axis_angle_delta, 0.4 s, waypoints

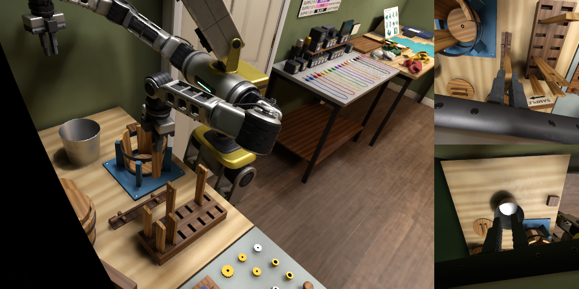R 482 -381 392, 0 0 -100, -96 -28 0, 16. L 347 98 272, -1 -4 -100, 5 100 -4, 9. Base. Camera 706 707 864, -55 -55 -62, -78 61 14

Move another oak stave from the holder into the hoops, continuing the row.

right position: 0.0 0.0 0.0; rotation: 0.90 0.42 -0.09 0.1
left position: 2.0 -9.9 2.7; rotation: -0.05 0.02 -1.00 45.6; gripper: 0.0
